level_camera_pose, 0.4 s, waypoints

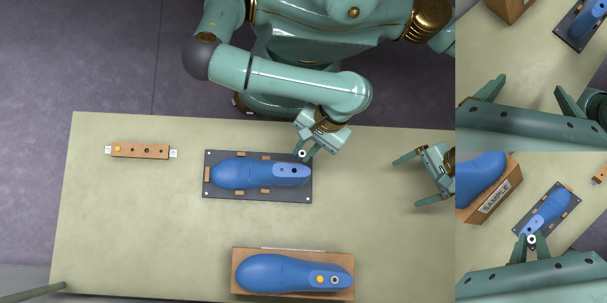R 164 920 191, -29 88 -38, -79 0 61, 18. L 437 997 133, -45 87 -21, -41 1 91, 100. Base. Camera 1114, -1 98 21, 100 1 0
R541730298471588462421500561018 L609749283455587479459501591100 B500500500

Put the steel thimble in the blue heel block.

R543732296472588462421502561000
